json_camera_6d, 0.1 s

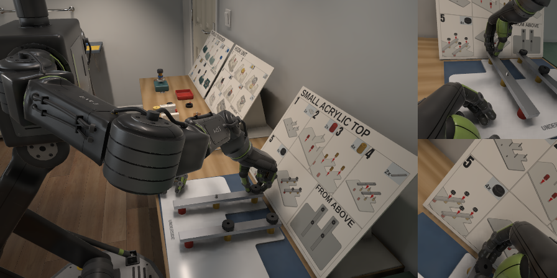R 120 123 802, 0 88 48, 93 -18 31, 20, tips 16 29 124, 24 64 125, 6 65 125, -10 43 56, -22 42 51. L -104 136 844, 16 95 -28, -98 11 -19, 20, tips 15 -29 124, 24 -64 125, 6 -64 126, -10 -40 67, -21 -39 60. Base. Camera 544, 0 -88 -47
{"right": {"position": [0.120, 0.123, 0.802], "rotation": [-0.361, -0.446, 0.819, 0.933, -0.176, 0.315], "gripper": 0.020, "thumb": [0.016, 0.029, 0.124], "index": [0.024, 0.064, 0.125], "middle": [0.006, 0.065, 0.125], "ring": [-0.010, 0.043, 0.056], "little": [-0.022, 0.042, 0.051]}, "left": {"position": [-0.104, 0.136, 0.844], "rotation": [0.149, -0.301, -0.942, -0.976, 0.109, -0.189], "gripper": 0.020, "thumb": [0.015, -0.029, 0.124], "index": [0.024, -0.064, 0.125], "middle": [0.006, -0.064, 0.126], "ring": [-0.010, -0.040, 0.067], "little": [-0.021, -0.039, 0.060]}, "base": [0.000, 0.000, 0.000]}

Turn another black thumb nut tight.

{"right": {"position": [0.122, 0.124, 0.802], "rotation": [0.067, -0.477, 0.876, 0.998, 0.026, -0.063], "gripper": 0.005, "thumb": [0.015, 0.040, 0.121], "index": [0.023, 0.059, 0.123], "middle": [0.006, 0.058, 0.122], "ring": [-0.010, 0.043, 0.056], "little": [-0.021, 0.041, 0.051]}, "left": {"position": [-0.105, 0.140, 0.848], "rotation": [0.160, -0.292, -0.943, -0.976, 0.098, -0.196], "gripper": 0.022, "thumb": [0.015, -0.029, 0.124], "index": [0.024, -0.064, 0.125], "middle": [0.006, -0.068, 0.127], "ring": [-0.010, -0.040, 0.066], "little": [-0.021, -0.039, 0.060]}, "base": [0.000, 0.000, 0.000]}
